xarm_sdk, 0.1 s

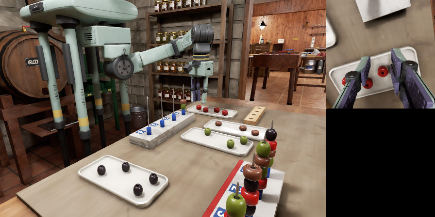R 600 81 86, 0 -1 -100, -95 31 0, 32. Base. Camera 942 -661 291, -55 78 -29, 82 57 -3
arm.set_servo_cartesian([600.3, 80.7, 86.5, 179.9, -0.4, -108.0])
arm.set_gripper_position(225)
base.move(0.0, 0.0, 0.0)

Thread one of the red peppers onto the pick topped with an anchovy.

arm.set_servo_cartesian([607.0, 109.9, 76.1, 180.0, -0.1, -107.9])
